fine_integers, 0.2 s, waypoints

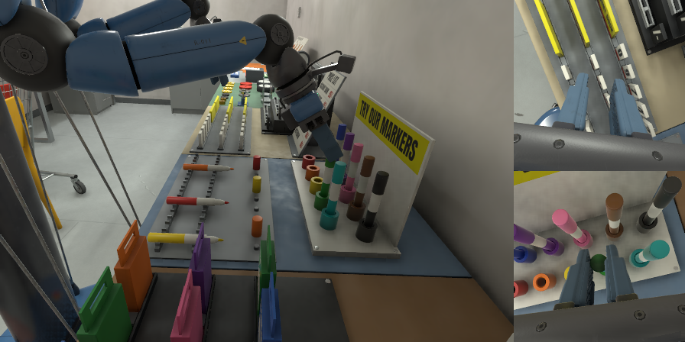R 605 -48 136, 58 -5 -81, -8 -100 0, 18. L 344 380 174, 22 38 -90, 87 -50 0, 27. Base. Camera 453 -543 346, 2 88 -47, 100 0 5
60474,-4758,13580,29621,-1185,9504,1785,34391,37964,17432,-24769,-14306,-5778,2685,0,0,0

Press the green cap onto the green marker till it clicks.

60360,-4835,12466,29790,-1190,9054,2787,34719,37973,17323,-24769,-14292,-5728,2685,-10,20,3
